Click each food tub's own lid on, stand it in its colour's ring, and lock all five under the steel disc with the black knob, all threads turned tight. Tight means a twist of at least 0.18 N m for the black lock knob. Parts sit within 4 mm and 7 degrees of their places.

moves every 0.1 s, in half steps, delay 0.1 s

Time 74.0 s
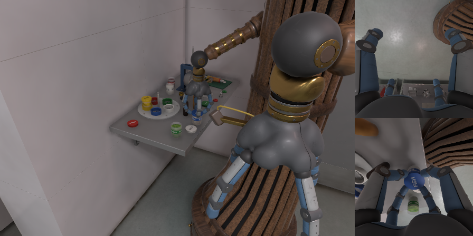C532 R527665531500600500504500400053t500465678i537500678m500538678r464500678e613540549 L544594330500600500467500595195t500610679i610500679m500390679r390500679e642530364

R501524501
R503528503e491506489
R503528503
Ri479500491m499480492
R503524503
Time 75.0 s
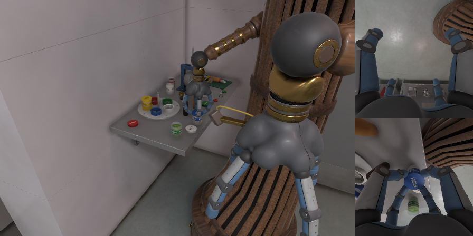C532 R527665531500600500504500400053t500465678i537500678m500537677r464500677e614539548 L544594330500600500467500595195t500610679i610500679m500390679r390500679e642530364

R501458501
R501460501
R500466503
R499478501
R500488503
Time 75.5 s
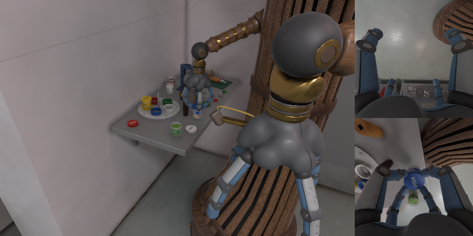C532 R527655531499600500504500400053t500465678i537500678m500537677r464500677e618537550 L544594329500600500467500595195t500610679i610500679m500390679r390500679e642530364

hold
hold
hold
R490486502
R476472502500498500500
R449476503500496500500m501479491r521501491e472520495
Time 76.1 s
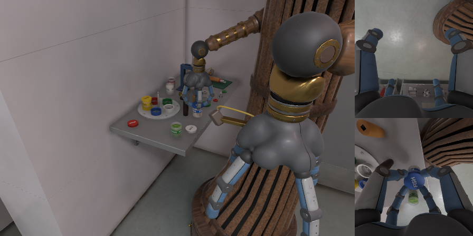C532 R527653531500600500504500400053t500465678i537500678m500537677r464500677e618536550 L544594330500600500467500595195t500610679i610500679m500390679r390500679e642530364

R424486504500496500500e446534489
R405492505500494500500e429542489
R401498510500494500500
R403500519500494500500
R406498528500494500500
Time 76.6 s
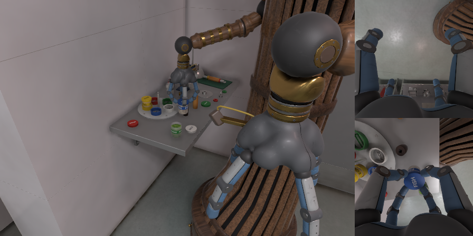C532 R506649532500600500509500400053t500465678i537500678m501537677r464500677e603545548 L544594330500600500467500595195t500610679i610500679m500390679r390500679e642530364

R411498542500494500500
R419500555500494500500
R426500562501494501500
R433498566501494501500
R443502561501494501500
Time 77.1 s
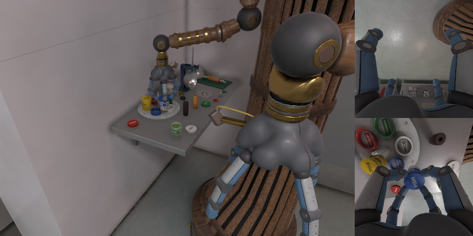C532 R481649544500600500515500401053t500465678i537500678m501537677r464500677e582553545 L544594330500600500467500595195t500610679i610500679m500390679r390500679e642530364

R454510550501496501500
R472516531501498501500
R489516517
R497510509
hold
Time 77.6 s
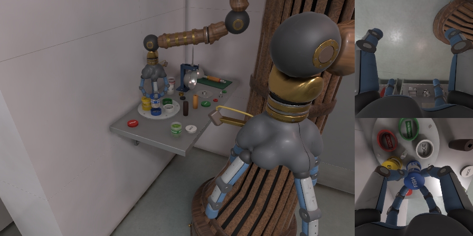C532 R470653555500600500519500402053t500465678i537500678m501537677r464500677e570555542 L544594330500600500467500595195t500610679i610500679m500390679r390500679e642530364

R501498501500498500500
hold
R501500501
Ri480499492m499479491r521500491
hold
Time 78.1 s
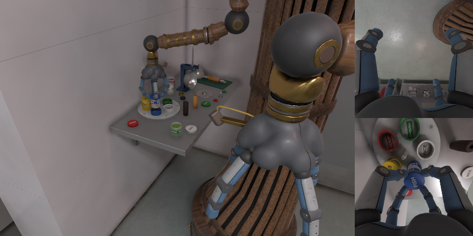C532 R470653555500600500519500402053t500465678i537500678m501537677r464500677e569555542 L544594330500600500467500595195t500610679i610500679m500390679r390500679e642530364

hold
R504498501
hold
hold
hold
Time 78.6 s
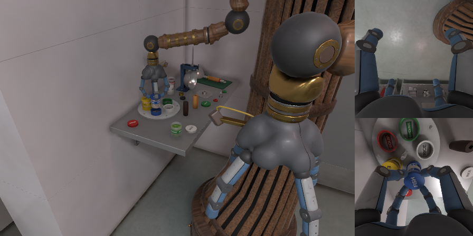C532 R470653555500600500519500402053t500465678i537500678m501537677r465500677e570555542 L544594330500600500467500595195t500610679i610500679m500390679r390500679e642530364

R500518503
R500536503
R500530503
R499516501
R500508503
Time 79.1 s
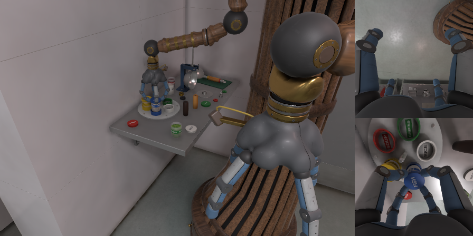C532 R470659555500600500519500402052t500465678i537500678m501537677r465500677e568555542 L544594330500600500467500595195t500610679i610500679m500390679r390500679e642530364

R503504503
hold
R501500501
hold
Ri479500491m498479491
hold
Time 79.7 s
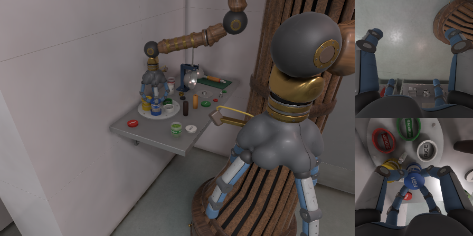C532 R470660555500600500519500402052t500465678i537500678m501537677r465500677e567555542 L544594330500600500467500595195t500610679i610500679m500390679r390500679e642530364

R501500501
R501504501
R501510501
R500516503
R500516503
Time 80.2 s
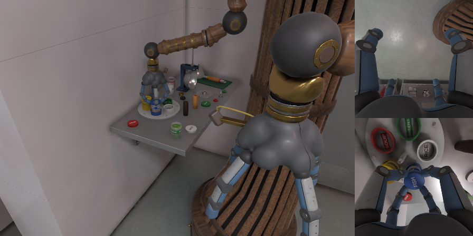C532 R470661555500600500519500402053t500465678i537500678m500537677r464500678e567555542 L544594330500600500467500595195t500610679i610500679m500390679r390500679e642530364

R503510503
R503504503
hold
hold
Rt500507497i490500496m500489496r511500496
Rt500499500i499500500m500499500r501500500
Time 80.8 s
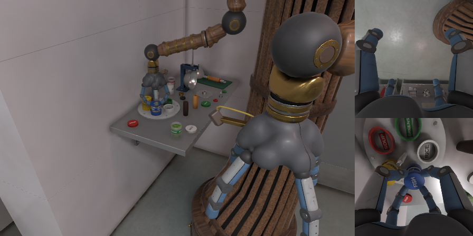C532 R470664555500600500519500402052t500465678i537500678m500537677r464500678e566555541 L544594330500600500467500595195t500610679i610500679m500390679r390500679e642530364

Ri501500500m500501500r499500500
Rt500499500i501500500m500502500r499500500
R501500501t500499500i502500500m500502500r498500500
R501496501t500498500i502500500m500503500r498500500
R501478501i502500500r497500500
R503460500500502500500m500501500r499500500
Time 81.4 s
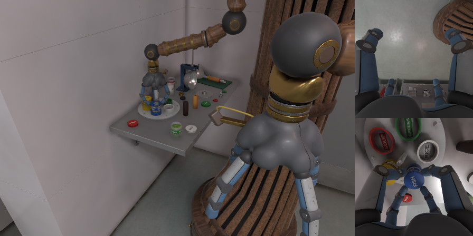C532 R470663555500600500519500402059t500461679i540500678m500540678r461499678e566555541 L544594330500600500467500595195t500610679i610500679m500390679r390500679e642530364

R511446494500506500500t500498500m500499500r499501500
R524442481500508500500t500497500m500499501r499501500
R549460461500512500500i501500500m500500501r498501500
R570484443499518499500m500501501
R579504434499520499500r499500501e569484504
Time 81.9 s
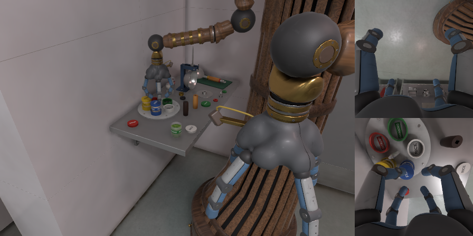C532 R478650548499600501511501401063t500458679i541500678m500541679r459500678e577554544 L544594330500600500467500595195t500610679i610500679m500390679r390500679e642530364

R581514431497518500500e566482501
R581518434497518500500e564480501
R581518434499518499500
R580518433499518499500
R580522436499518499500
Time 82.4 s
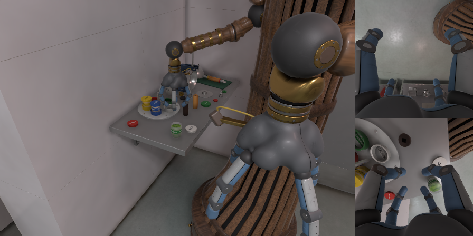C532 R500654529500600501492501400064t500458679i542500678m500541679r458500679e595549545 L544594329500600501467500594195t500610679i610500679m500390679r390500679e642530364

R579530437499518501500
R572538441499516501500
R549552461499514499500
R525560480499510499500
R507550493
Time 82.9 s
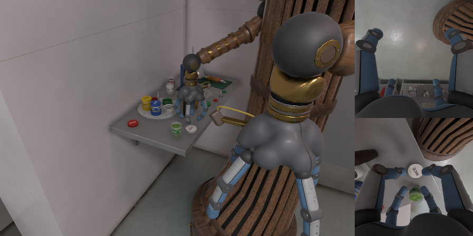C532 R518666514500600501477501403064t500458679i542500678m500542679r458500679e605545543 L544594329500600500467500595195t500610679i610500679m500390679r390500679e642530364

R501536501
R500518503e494502492
hold
hold
hold
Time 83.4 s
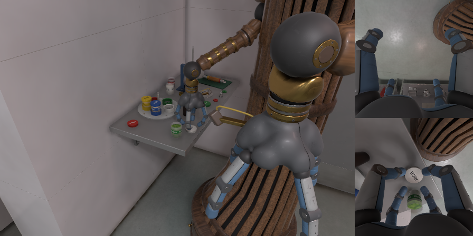C532 R518672513500600500476500403064t500458679i542500678m500542679r458500679e602546541 L544594330500600500467500595195t500610679i610500679m500390679r390500679e642530364

R501520504t500498500i503500500m500503500r497500500
R501540504t500496500i504500500m500505500r496500500
R501536504
R500522503499502501500
R501512501
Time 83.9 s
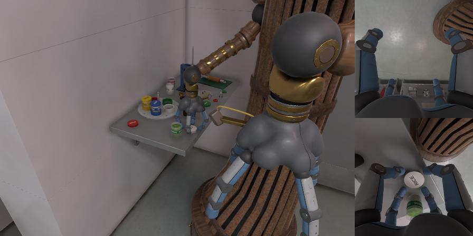C532 R519679514500600500476500403072t500454679i545500679m500546679r455500679e599547541 L544594330500600500467500595195t500610679i610500679m500390679r390500679e642530364

hold
R503504503r499500500
hold
Ri501500501r498500500
Rm499500500
Rt500503500i499500500m500498500r502500500
R504502501t500505500i496500500m500496500r504500500
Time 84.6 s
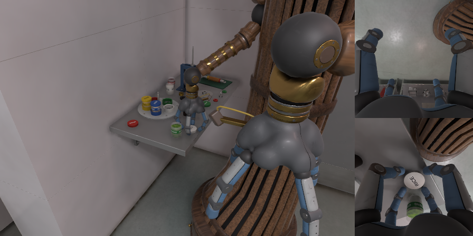C532 R518680514500600500475500403072t500454679i546500679m500546679r454500679e598548540 L544594330500600500467500595195t500610679i610500679m500390679r390500679e642530364

R504498501
R503500500t500505500i496500500m500496500r504500500
Rt500505500i496500500m500496500r504500500
R501500501t500505500i496500500m500496500r504500500
Rt500505500i496500500m500496500r504500500
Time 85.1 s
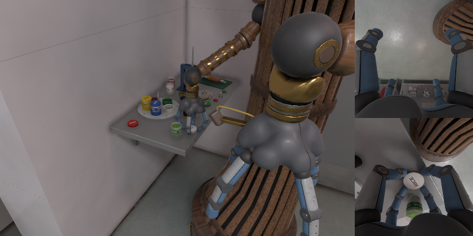C532 R519680514500600500475500403059t500462679i540500679m500541679r460500679e598548540 L544594330500600500467500595195t500610679i610500679m500390679r390500679e642530364

Rt500505500i496500500m500496500r504500500
Rt500499500i496500500m500501500r505500500
Rt500502499i498500499m500497499r502500499
Rt500506497i493500497m500491497r508500497
Rt500511496i488500495m500485495r513500495
R500498503t500511496i486500494m500484494r515500494
R500482503
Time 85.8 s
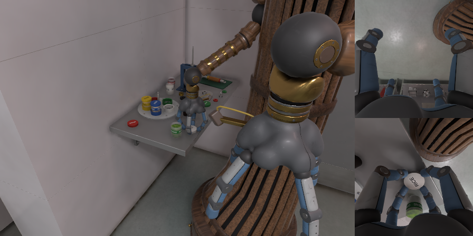C532 R519680514500600500475500403054t500465679i537500678m500538679r463500679e599547540 L544594330500600500467500595195t500610679i610500679m500390679r390500679e642530364

R500460506500504500500
R497436517500512500500
R495420531500518500500i487500495e537482514
R488424552500520500500e529486525
R481436574500522500500e521490518
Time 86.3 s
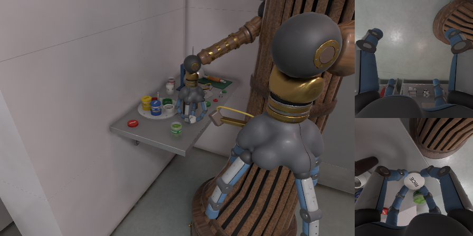C532 R518664518499600500466500406053t500465679i537500678m500538679r463500678e605544542 L544594329500600501467500595195t500610679i610500679m500390679r390500679e642530364

R477450587500522500500e513494504
R476462596500522500500e503498497
R474474601500524500500e491504494
R474484601501522499500e482508493
R474490601501522499500e476510504
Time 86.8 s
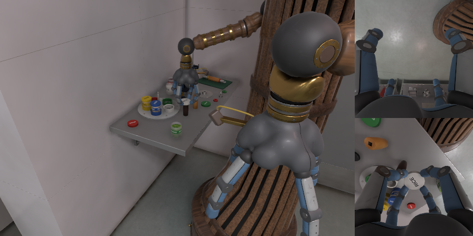C532 R512653541499600499448499415053t500465679i537500678m500538679r463500678e608543544 L544594330500600500467500595195t500610679i610500679m500390679r390500679e642530364

R474494601500522500500e472512509
R473498602500522500500e466516503
R473500602501522501500e459520496
R474502601503522500500
R474504601501522499500
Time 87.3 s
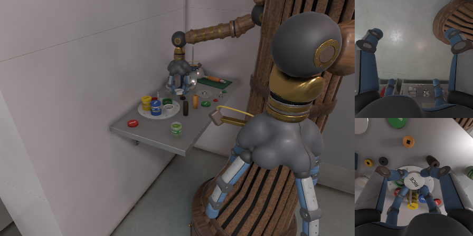C532 R504652569499600499431499428053t500465679i537500678m500538679r463500678e599547544 L544594330500600500467500595195t500610679i610500679m500390679r390500679e642530364

R474504601500522500500
R474504601503522500500
R473502602503522500500
R473502602503522500500
R473504602503522500500
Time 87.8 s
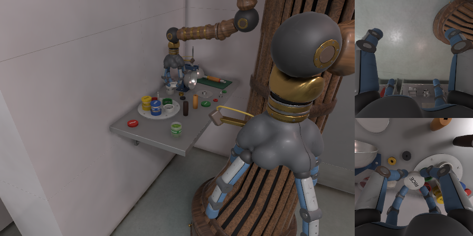C532 R495653599500600499416499446053t500465679i537500678m500538679r463500678e580553543 L544594330500600500467500595195t500610679i610500679m500390679r390500679e642530364

R474504598503522500500
R477506587503520500500
R482512572504516499500
R489516548504512499500
R496518524
